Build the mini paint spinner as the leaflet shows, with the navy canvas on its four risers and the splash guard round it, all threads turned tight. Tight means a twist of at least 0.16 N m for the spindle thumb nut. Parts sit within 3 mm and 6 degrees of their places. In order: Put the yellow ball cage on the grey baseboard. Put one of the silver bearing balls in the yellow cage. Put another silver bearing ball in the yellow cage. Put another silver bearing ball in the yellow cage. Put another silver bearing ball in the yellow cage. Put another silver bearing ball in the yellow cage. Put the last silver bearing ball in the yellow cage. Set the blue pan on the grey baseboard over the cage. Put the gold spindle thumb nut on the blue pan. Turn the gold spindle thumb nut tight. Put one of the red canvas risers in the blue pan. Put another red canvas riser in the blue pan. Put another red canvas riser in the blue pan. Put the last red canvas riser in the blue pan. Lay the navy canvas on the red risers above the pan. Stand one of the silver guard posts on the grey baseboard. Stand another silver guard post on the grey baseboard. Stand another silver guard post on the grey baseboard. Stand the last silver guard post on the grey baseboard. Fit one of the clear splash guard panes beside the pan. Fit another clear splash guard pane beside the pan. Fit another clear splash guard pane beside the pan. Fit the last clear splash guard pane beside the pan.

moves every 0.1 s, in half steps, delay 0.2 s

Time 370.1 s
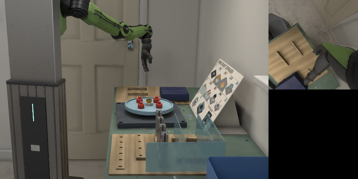C515 R523612831531558425478582554096t515490624i524603625m506603625r490540566e478557795

B545500500
B539500500
B533500500
B527500500
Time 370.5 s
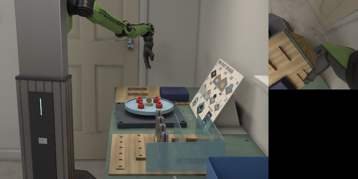C515 R527612852531558425478582554096t515490624i524603625m506603625r490540566e482557817

B521500500
B514500500
B507500500
B502500497
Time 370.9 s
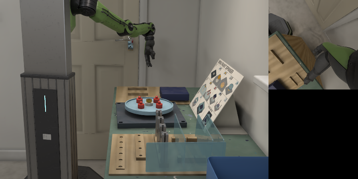C515 R529612865531558425478582554096t515490624i524603625m506603625r490540566e484557829

B500500486
B499500470
R503500497 B500500455
B500500443
